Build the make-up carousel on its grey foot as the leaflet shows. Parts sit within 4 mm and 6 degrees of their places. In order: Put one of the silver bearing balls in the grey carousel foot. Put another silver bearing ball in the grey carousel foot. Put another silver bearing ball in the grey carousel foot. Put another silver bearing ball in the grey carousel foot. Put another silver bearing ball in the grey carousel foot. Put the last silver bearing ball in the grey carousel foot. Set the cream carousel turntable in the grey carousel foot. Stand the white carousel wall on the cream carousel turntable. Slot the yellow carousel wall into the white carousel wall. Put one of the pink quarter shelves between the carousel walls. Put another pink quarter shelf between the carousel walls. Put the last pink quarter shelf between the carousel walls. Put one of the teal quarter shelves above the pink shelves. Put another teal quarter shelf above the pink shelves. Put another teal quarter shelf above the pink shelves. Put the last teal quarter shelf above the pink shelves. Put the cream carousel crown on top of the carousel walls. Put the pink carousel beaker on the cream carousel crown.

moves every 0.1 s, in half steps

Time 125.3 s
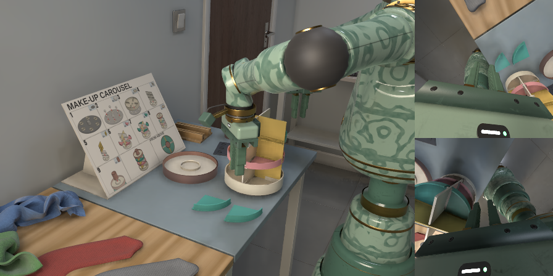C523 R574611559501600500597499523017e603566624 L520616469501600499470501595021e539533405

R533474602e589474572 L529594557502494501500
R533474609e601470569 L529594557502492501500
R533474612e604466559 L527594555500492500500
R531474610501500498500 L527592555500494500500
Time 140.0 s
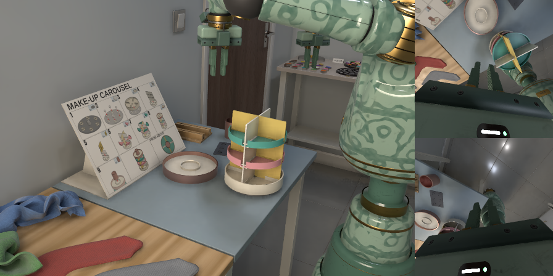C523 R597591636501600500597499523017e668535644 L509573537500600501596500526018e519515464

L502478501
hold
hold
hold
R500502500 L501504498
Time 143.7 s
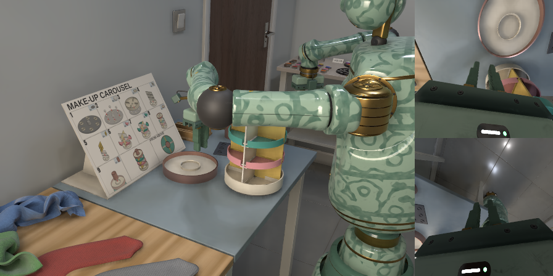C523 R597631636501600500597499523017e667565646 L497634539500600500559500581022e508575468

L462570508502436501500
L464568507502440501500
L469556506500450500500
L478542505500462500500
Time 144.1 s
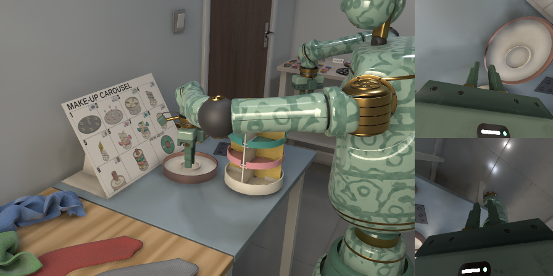C523 R597631636501600500597498523017e667565646 L490648541501600499519501598022e509582472

L487524503502478501500
L497508500500492503500
L500500500
L500498500
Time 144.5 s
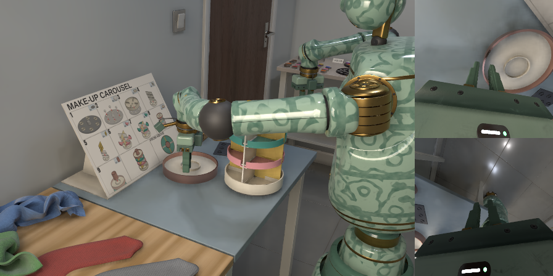C523 R597631636501600500597499523017e667565646 L488651541500600499509501600022e509583473

L500500500
L500514500501500498500
L500534500
L500538500503500500500
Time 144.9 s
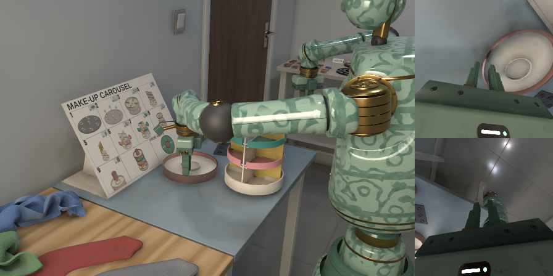C523 R597631636501600500597499523017e667565646 L488655541500600500509500600022e510586473

L502530501503502500478
L500516500
L501506498500500500500
L501506498
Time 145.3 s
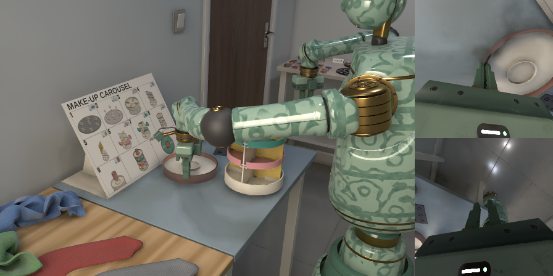C523 R597631636501600500597499523017e667565646 L488659541501600501510499600003e510588474

L501504498
L501486498
L501460498
L501434498504500498500
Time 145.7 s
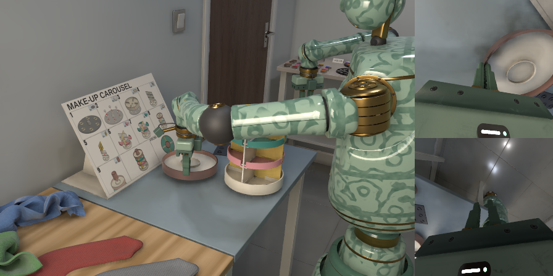C523 R597631636502600500597498523017e667565646 L488654541501600500509500600003e510586473

L504424498509500492500e492458475
L507420498521500481500
L508414496535500469500
L508408493545498464500
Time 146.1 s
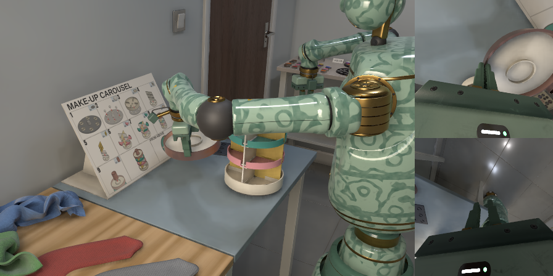C523 R597631636501600500597499523017e667565646 L489636540517597519508480598003e508580465

L509406495549498462500
L509404495547500461500
L509402495548500459500
L509404495548500459500
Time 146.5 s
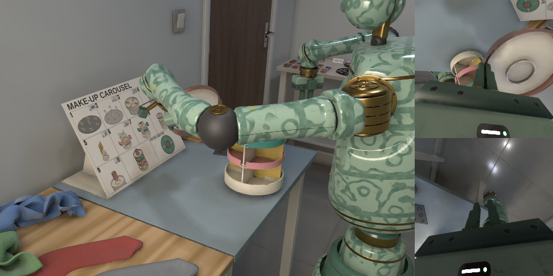C523 R597631636501600500597499523017e667565646 L491616539542576550497446584003e509580453

L509404495548498459500
L508408496546498463500e509536486
L508412499543500466500e512562504
L510426498537502471500e514574521
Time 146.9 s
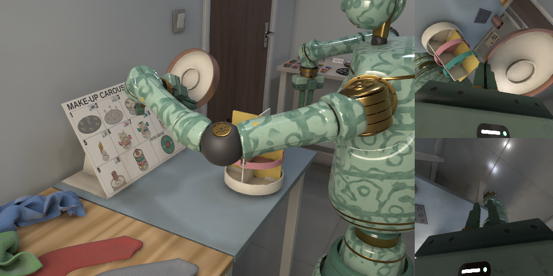C523 R597631636501600500597498523017e667565646 L493596538558542570479425563003e511588450

L507442498529502474500e513570531
L504464498518500484500e510548526
L503484500508500493500e507522513
hold
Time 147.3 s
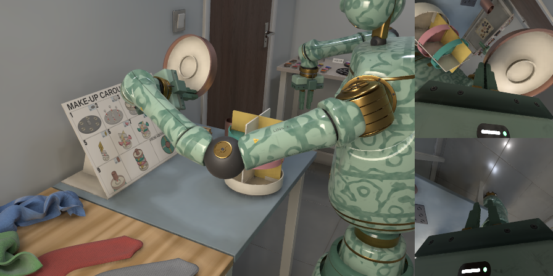C523 R597631636501600500597499523017e667565646 L493590538561529573472421555003e513598455

hold
hold
E510492
L501498498503500500500 E536473
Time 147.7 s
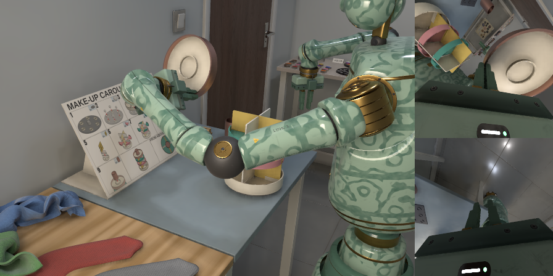C523 R597631636501600500597498523017e667565646 L493590538561529573472421555003e513598455

E568448
E593429
E600424
E585435
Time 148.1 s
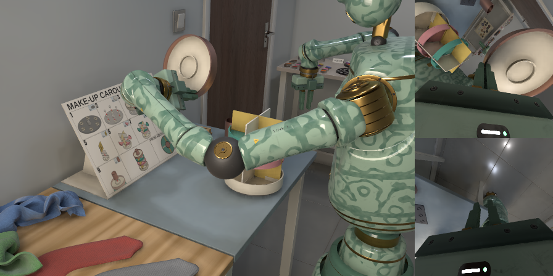C523 R597631636501600500597498523017e667565646 L493590538561528574472421554003e513598455

E554459
hold
hold
hold
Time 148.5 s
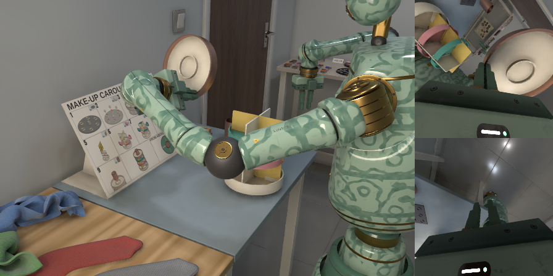C523 R597631636501600500597498523017e667565646 L493590538561528574472421554003e513598455

hold
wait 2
L527502492487496511500
L554506484472494523500
L577508477461492534500
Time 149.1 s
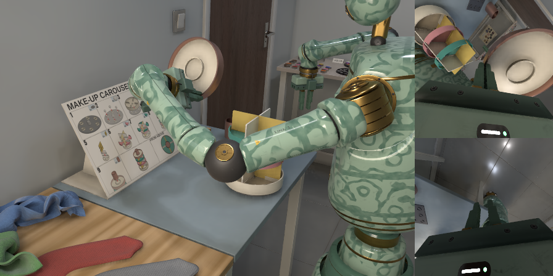C523 R597631636502600500597498523017e667565646 L499591536557541572476425562003e514598449

L589508475453490539500
L595508473448490539500
L594508471448490537500
L594510471448490537500
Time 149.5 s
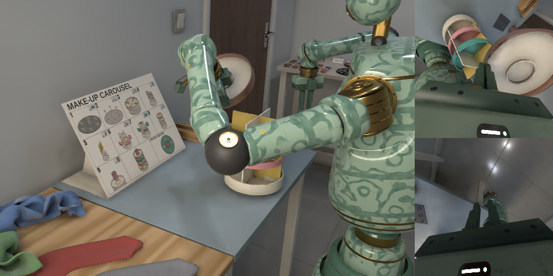C523 R597631636502600500597498523017e667565646 L518593531534578552489448585003e513586441

L594510471447490535500
L592510472444490534500
L588508473446490531500
L571506478456492525500
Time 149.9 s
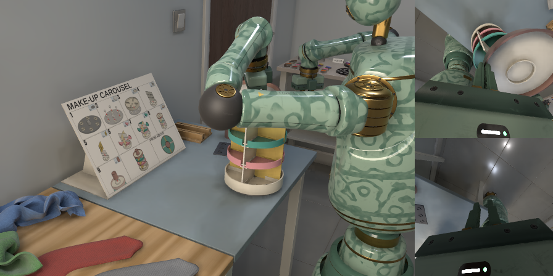C523 R597631636502600500597498523017e667565646 L538596525508598517490484598003e509564451

L551502483468494518500
L526500490483496511500
L509498496
hold
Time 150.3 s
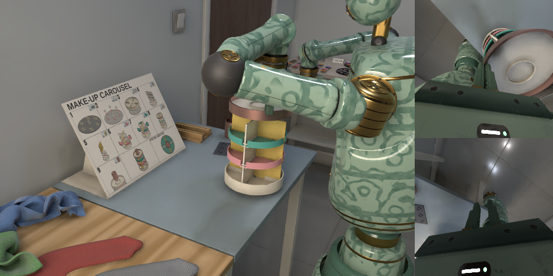C523 R597631636501600500597498523017e667565646 L544596523499600502488498599003e510553460

hold
L500506500504500499500
L497514499507498497500
L497518499
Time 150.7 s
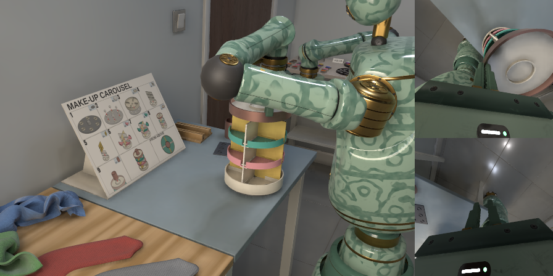C523 R597631636501600500597499523017e667565646 L544598523500600504488496599003e510556458

L500516500
L503514501
L502512499
L500514500
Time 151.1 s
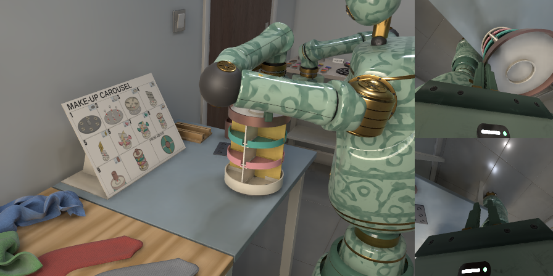C523 R597631636501600500597499523017e667565646 L544602523500600505487495599003e509559458

L500514500
L500508500
hold
L502500499
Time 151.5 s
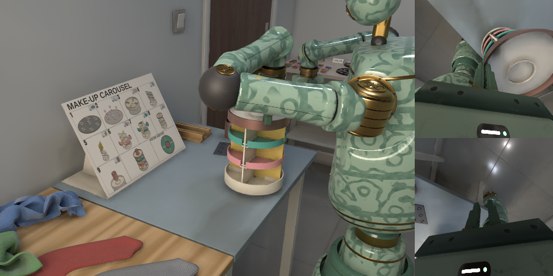C523 R597631636501600500597498523017e667565646 L544604523500600505487495599003e509560458

hold
L503500501500500500519
hold
L500500500
hold
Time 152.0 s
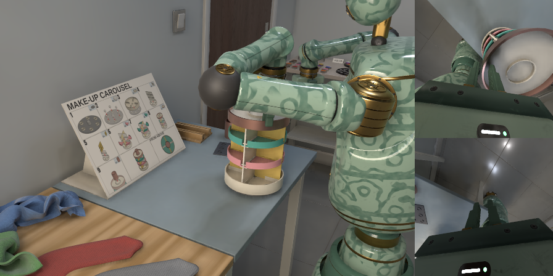C523 R597631636501600500597498523017e667565646 L544604523500600504487496599022e509560459

R496500500500500500540 L499496498
R467504502498502501540 L502472499
R432508502498502501540 L499450496
R403514502501504502524 L477454474
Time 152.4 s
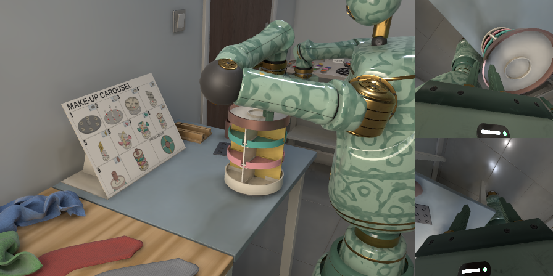C523 R590632636501600499597499522066e660578648 L544598523500600505487495599022e510556458

R384516503 L456470446
R374514500503502501500 L438488421e517522397
R373514499503502501500 L429502407e526540388
R376516500501504502500 L430514400e537546383
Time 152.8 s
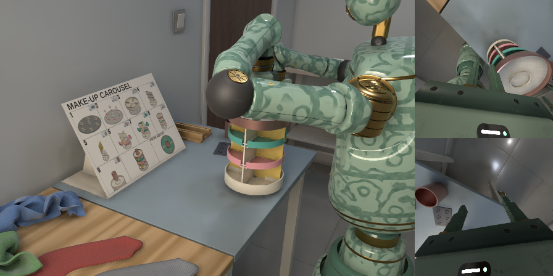C523 R564635637501600499598499520080e633598647 L531595508500600505487495599022e513559438

R377516502501504502500 L438522397e551538385
R377518503 L447534394500502500500e563540391
R384516503503502501500 L455544393
R404512500 L465554391
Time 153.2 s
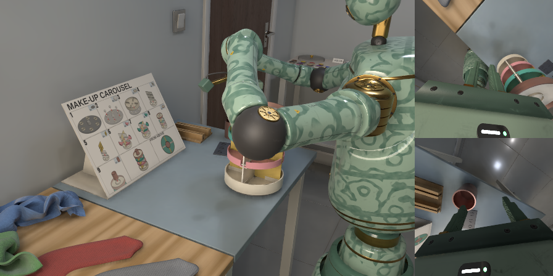C523 R538639638501600499598499518080e607604638 L519602485500600506488494599022e527568413

R430510501501502504500 L475560394
R463504503501502504500 L482562396
R488500502 L486562401
L491552418500500500500
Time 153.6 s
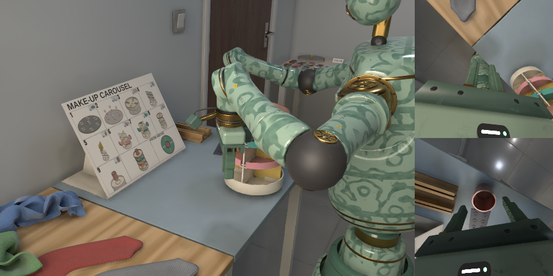C523 R528640638500600499599500517080e598604633 L514616463500600505488495599022e547570396

L492538439
L494518468
L498504490
hold
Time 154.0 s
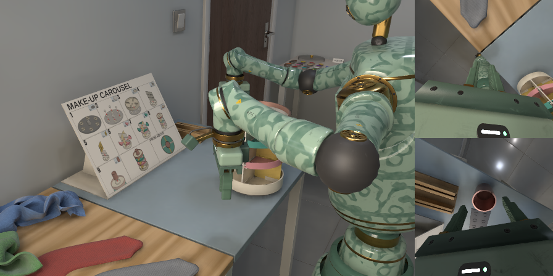C523 R528640638500600500599500517080e598604633 L513621454500600505488495599022e555568392

hold
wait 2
L503498501
hold
hold
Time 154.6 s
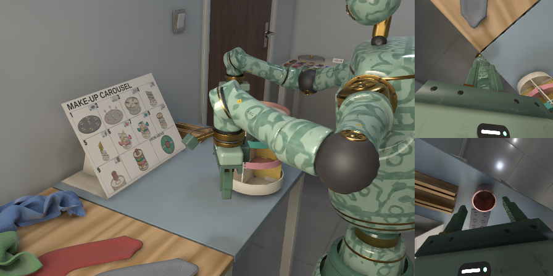C523 R528640638500600500599500517080e598604633 L513621455500600505488495599022e555568392

hold
R501516497
R502532495
R502538495
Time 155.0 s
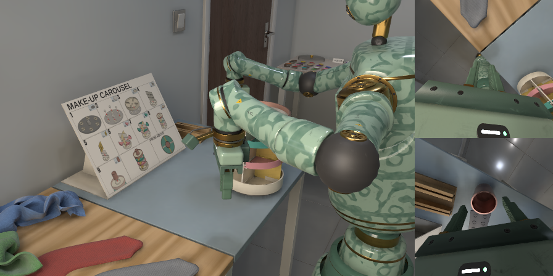C523 R528645638500600500599500517080e599606633 L513621455500600505488495599022e555568392

R502536499
R502530499
R502522499
R502512499
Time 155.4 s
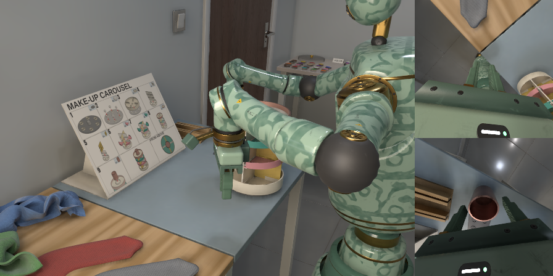C523 R529651637500600500599500517080e599609631 L513621455500600505488495599022e555568392

hold
hold
R500498500500500500476
hold
hold
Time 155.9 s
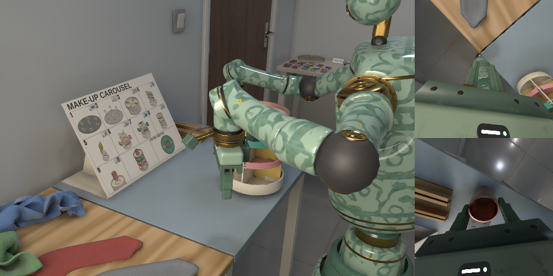C523 R529651638500600500599500517059e599609631 L513621455500600505488495599022e555568392

hold
R502494499
R500474500500500500495
R499448498
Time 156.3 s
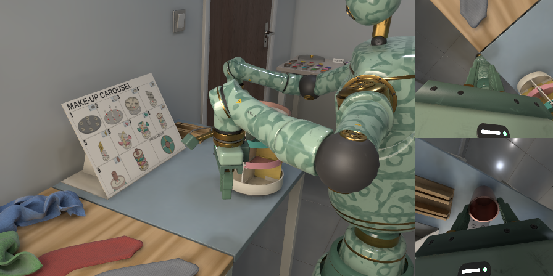C523 R528647637500600500599500517059e599608631 L513621455500600505488495599022e555568392

R501432491
R504422482
R503412469500500500500
R505402457
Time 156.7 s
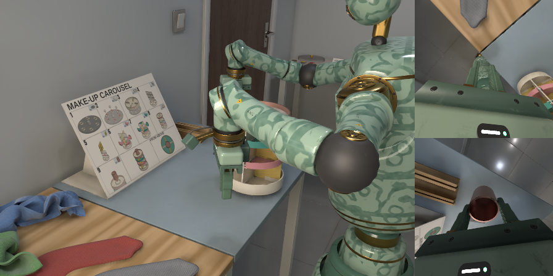C523 R529630632500600500599500517059e598599636 L513621455500600505488495599022e555568392

R507398450500500500500
R508396448e491400522
R507394446500500500500e491390516
R507394446e489394506
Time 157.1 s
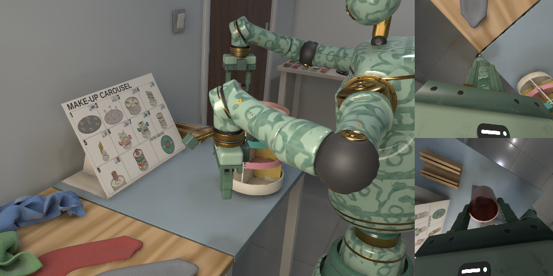C523 R531608621499600501599501517059e596579640 L513621455500600505488495599022e555568392

R509400439e485404495
R509408428499500498500e486406486
R513422416e483418478
R515438404e479432472
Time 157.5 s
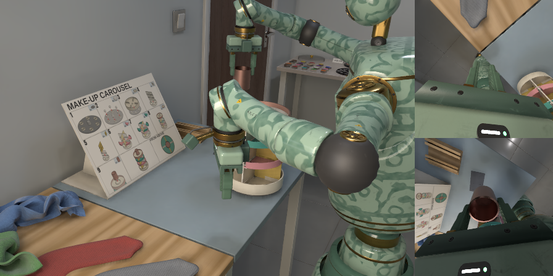C523 R533590605500600501599500516059e593560638 L513621455500600505488495599022e555568392

R515458394
R515474387
R516488385
R516496385
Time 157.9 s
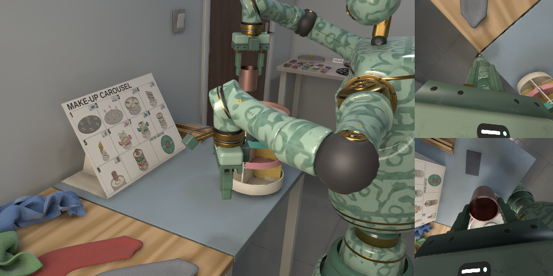C523 R536586581500600501599499516059e587550630 L513621455500600505488495599022e555568392

R516498385
R516498385e455486442
R516498385
R517500391
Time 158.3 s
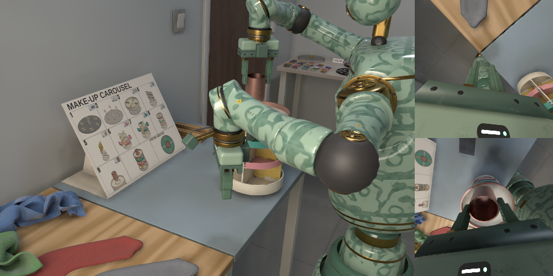C523 R539586557501600501599499516059e577546617 L513621455500600505488495599022e555568392

R514500411
R509500434
R506498466
R502498489
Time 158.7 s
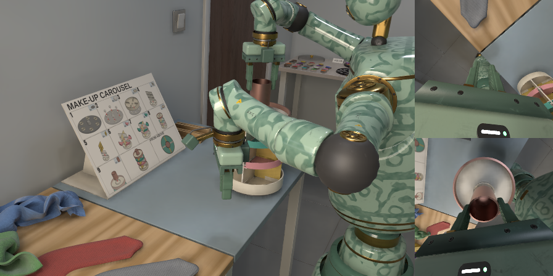C523 R541586545501600501599499516059e572543608 L513621454500600505488495599022e555568392

hold
hold
R501514502
R503528503498498501500
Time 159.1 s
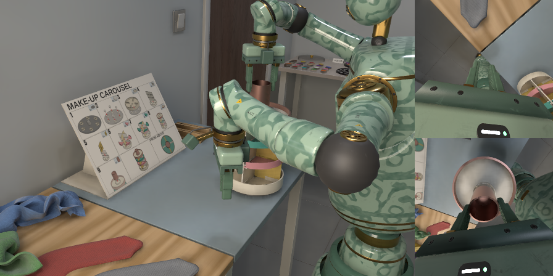C523 R541588545501600500599499516059e572544608 L513621454500600505488495599022e555568392

R503528503497498499500
R503522501
R502520499
R502518499
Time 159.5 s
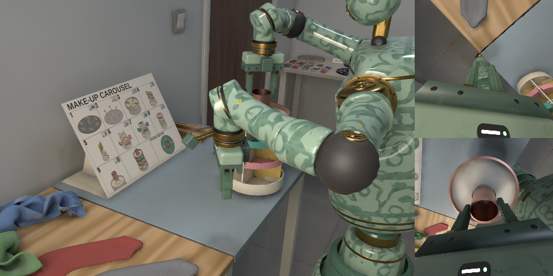C523 R541593545501600500598499517058e571548609 L513621454500600505488495599022e555568392

R502510499
hold
hold
R501500497498500501522
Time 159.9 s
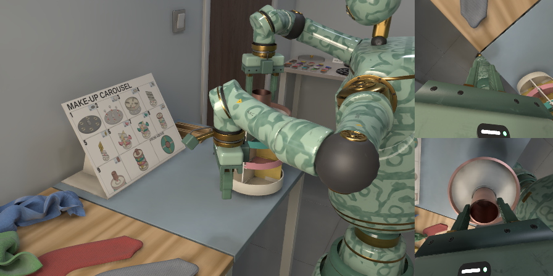C523 R541594545501600500598499517058e571549609 L513621455500600505488495599022e555568392

hold
R500498500
hold
R501494502
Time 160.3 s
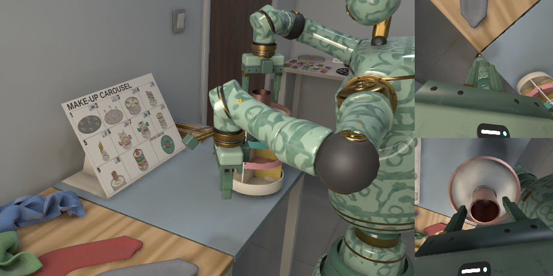C523 R541594545501600499598499517080e571549610 L513621455500600505488495599022e555568392

R501468502
R504440505
R513440529
R523456562502500499500e539478547
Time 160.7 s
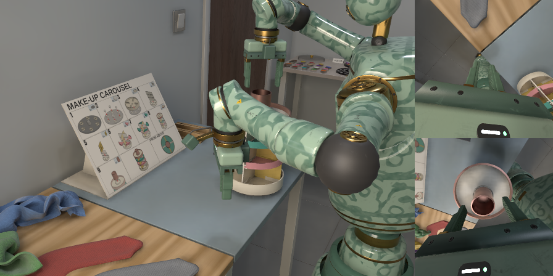C523 R543583549501600499599500517080e575543611 L513621454500600505488495599022e555568392

R535474592e553494572
R542486610e566504584
R546492617e579512590
R546494615
